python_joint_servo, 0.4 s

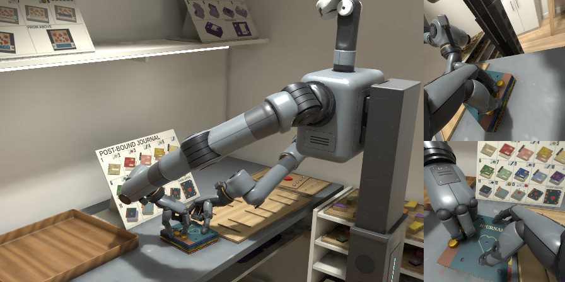R joints 37 12 -88 82 -10 -60 132, 450 181 46, 9 51 -85, 97 -23 -4, 55, tips 19 -3 123, 28 94 125, 6 44 74, -13 41 65. L joints 44 52 -73 55 -64 84 42, 461 267 49, -4 -4 -100, 72 69 -6, 13, tips 18 -32 124, 25 -62 124, 6 -61 124, -13 -41 58. Torso joints 778. Base. Camera -516 1480 806, 55 -79 -27, -82 -58 3
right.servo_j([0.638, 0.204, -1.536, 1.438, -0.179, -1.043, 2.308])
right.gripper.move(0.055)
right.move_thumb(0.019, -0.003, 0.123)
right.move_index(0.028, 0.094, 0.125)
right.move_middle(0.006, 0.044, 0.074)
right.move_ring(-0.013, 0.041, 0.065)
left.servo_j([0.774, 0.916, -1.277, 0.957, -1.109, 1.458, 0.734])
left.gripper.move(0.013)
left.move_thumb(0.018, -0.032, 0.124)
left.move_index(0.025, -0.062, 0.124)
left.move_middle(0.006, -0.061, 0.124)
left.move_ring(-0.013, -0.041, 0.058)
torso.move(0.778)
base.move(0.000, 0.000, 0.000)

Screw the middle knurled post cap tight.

right.servo_j([0.637, 0.195, -1.543, 1.413, -0.179, -1.036, 2.310])
right.gripper.move(0.052)
right.move_thumb(0.016, -0.001, 0.124)
right.move_index(0.027, 0.093, 0.125)
right.move_ring(-0.013, 0.041, 0.066)
left.servo_j([0.566, 1.081, -1.139, 1.194, -0.955, 1.090, 1.157])
left.gripper.move(0.015)
left.move_thumb(0.016, -0.031, 0.122)
left.move_index(0.025, -0.065, 0.123)
left.move_middle(0.006, -0.062, 0.124)
left.move_ring(-0.013, -0.041, 0.060)
torso.move(0.777)
